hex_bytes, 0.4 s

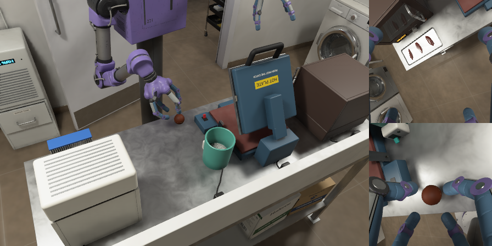R -2 904 941, 51 85 -13, -64 47 61, 64, tips 0 -42 179, 42 0 179, 0 42 179, -41 0 179. L 466 619 1317, 37 90 -23, -75 14 -65, 195, tips 0 110 179, 110 0 179, 0 -110 179, -110 0 179. Camera 1881, 4 72 69, 100 -6 0

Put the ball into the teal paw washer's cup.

7978838357BD7C67C3ABA8008008008008008008008008008008008007FF800800800800800000800800800800800800800800800800800800
